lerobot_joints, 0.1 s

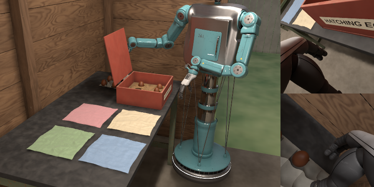R joints -15 33 41 88 14 -65 38, 253 -684 910, 0 1 -100, 36 -93 -1, 63, tips 15 8 124, 21 85 125, 4 86 126. L joints 23 9 -82 103 -9 -92 82, 270 -30 863, -10 0 -99, -99 0 10, 96, tips 15 12 123, 21 -106 124, 4 -106 125. Torso joints 445. Base. Camera 1791 937 1618, -68 -62 -39, -68 74 1
{"right_j1.pos": -14.7, "right_j2.pos": 32.5, "right_j3.pos": 41.1, "right_j4.pos": 87.7, "right_j5.pos": 14.3, "right_j6.pos": -64.7, "right_j7.pos": 38.0, "right_grip.pos": 66, "right_thumb_x.pos": 14.7, "right_thumb_y.pos": 7.6, "right_thumb_z.pos": 124.5, "right_index_x.pos": 20.7, "right_index_y.pos": 85.5, "right_index_z.pos": 125.3, "right_middle_x.pos": 4.1, "right_middle_y.pos": 85.9, "right_middle_z.pos": 125.6, "left_j1.pos": 23.1, "left_j2.pos": 9.3, "left_j3.pos": -81.9, "left_j4.pos": 102.8, "left_j5.pos": -9.0, "left_j6.pos": -92.3, "left_j7.pos": 81.5, "left_grip.pos": 100, "left_thumb_x.pos": 15.1, "left_thumb_y.pos": 11.9, "left_thumb_z.pos": 123.1, "left_index_x.pos": 21.2, "left_index_y.pos": -105.6, "left_index_z.pos": 124.3, "left_middle_x.pos": 4.1, "left_middle_y.pos": -106.2, "left_middle_z.pos": 125.3, "t1.pos": 445.1, "forward.pos": 0.0, "left.pos": 0.0, "turn_left.pos": 0.0}

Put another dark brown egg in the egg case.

{"right_j1.pos": -5.7, "right_j2.pos": 33.2, "right_j3.pos": 35.9, "right_j4.pos": 80.0, "right_j5.pos": 7.0, "right_j6.pos": -64.8, "right_j7.pos": 43.2, "right_grip.pos": 66, "right_thumb_x.pos": 14.8, "right_thumb_y.pos": 7.4, "right_thumb_z.pos": 124.4, "right_index_x.pos": 20.6, "right_index_y.pos": 85.6, "right_index_z.pos": 125.2, "right_middle_x.pos": 4.1, "right_middle_y.pos": 86.1, "right_middle_z.pos": 125.7, "left_j1.pos": 23.1, "left_j2.pos": 9.3, "left_j3.pos": -81.9, "left_j4.pos": 102.9, "left_j5.pos": -9.0, "left_j6.pos": -92.3, "left_j7.pos": 81.5, "left_grip.pos": 100, "left_thumb_x.pos": 15.1, "left_thumb_y.pos": 11.9, "left_thumb_z.pos": 123.1, "left_index_x.pos": 21.2, "left_index_y.pos": -105.6, "left_index_z.pos": 124.3, "left_middle_x.pos": 4.1, "left_middle_y.pos": -106.1, "left_middle_z.pos": 125.3, "t1.pos": 445.1, "forward.pos": 0.1, "left.pos": 0.0, "turn_left.pos": 0.0}
